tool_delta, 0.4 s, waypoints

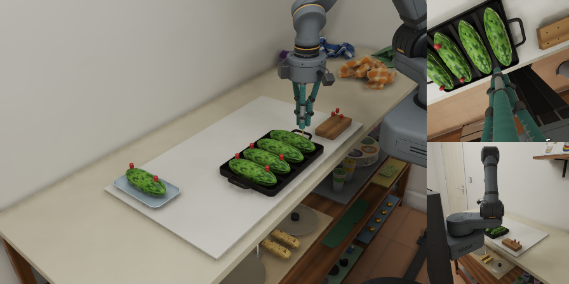R 220 537 995, 1 100 1, 36 -1 93, 11. Base. Camera 671, -3 51 86, 100 6 0

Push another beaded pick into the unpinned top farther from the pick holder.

R514468511501501500496 B500500500
